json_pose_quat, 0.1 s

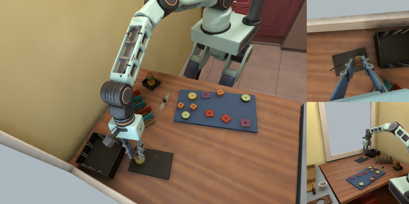R 762 124 83, 24 14 -96, 49 -87 0, 28. Base. Camera 794 404 689, -32 -51 -80, -67 72 -19
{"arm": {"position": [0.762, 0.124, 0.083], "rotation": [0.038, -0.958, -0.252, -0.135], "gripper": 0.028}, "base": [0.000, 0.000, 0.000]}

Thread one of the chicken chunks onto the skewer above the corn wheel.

{"arm": {"position": [0.761, 0.125, 0.056], "rotation": [0.037, -0.958, -0.252, -0.133], "gripper": 0.025}}
